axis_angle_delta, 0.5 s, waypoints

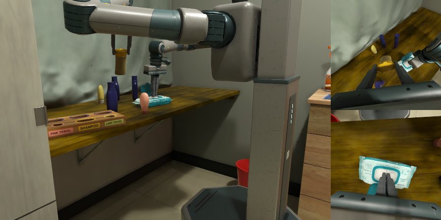R 530 9 810, 13 -3 -99, 19 98 0, 4. L 587 190 1047, 46 -33 -82, -58 -81 0, 63. Base. Camera -358 1064 1025, 59 -78 -22, -80 -61 -1

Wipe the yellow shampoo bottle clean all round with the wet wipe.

right position: 0.0 -0.1 2.3; gripper: 0.6
left position: 0.0 0.0 0.0; rotation: 0.76 -0.65 -0.05 0.1; gripper: 5.2
base: 0.0 0.0 0.0
